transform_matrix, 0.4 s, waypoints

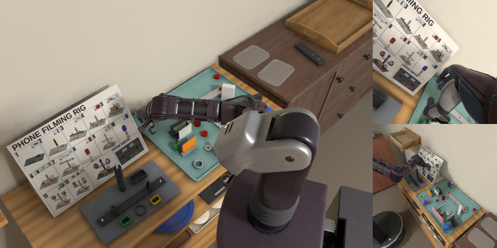R 483 -446 202, -2 -3 -100, 84 -54 0, 23, tips 14 15 90, 13 63 91, 6 37 62, -8 34 55, -18 33 50. Base. Camera 82 294 1184, 21 -62 -76, -95 -32 -1
matrix: 0.539 0.842 -0.017 0.483 0.841 -0.540 -0.034 -0.446 -0.038 0.003 -0.999 0.202; gripper: 0.023; thumb: 0.014 0.015 0.090; index: 0.013 0.063 0.091; middle: 0.006 0.037 0.062; ring: -0.008 0.034 0.055; little: -0.018 0.033 0.050
base: 0.000 0.000 0.000

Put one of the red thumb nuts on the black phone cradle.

matrix: 0.539 0.842 -0.018 0.483 0.841 -0.540 -0.033 -0.447 -0.037 0.003 -0.999 0.202; middle: 0.005 0.037 0.062; ring: -0.009 0.034 0.056
base: -0.061 -0.106 0.089
